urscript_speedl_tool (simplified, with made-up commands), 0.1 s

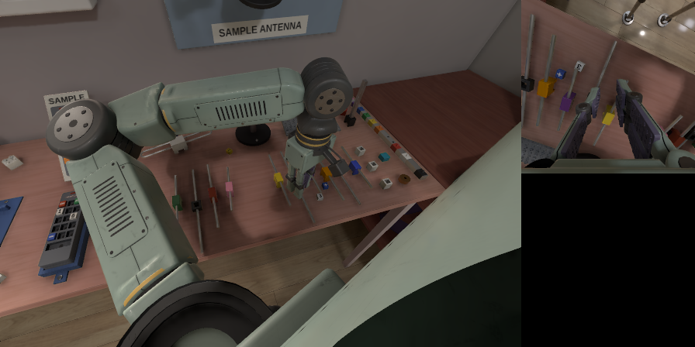R 95 423 309, -1 100 0, -78 -1 -62, 24. Base. Camera 496, 0 78 63, 100 0 0

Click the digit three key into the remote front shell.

speedl(in_tool([0.058, -0.152, 0.019, -0.02, 0.00, 1.25]), a=5)
rq_move(204)
set_base([0.000, 0.000, 0.00])
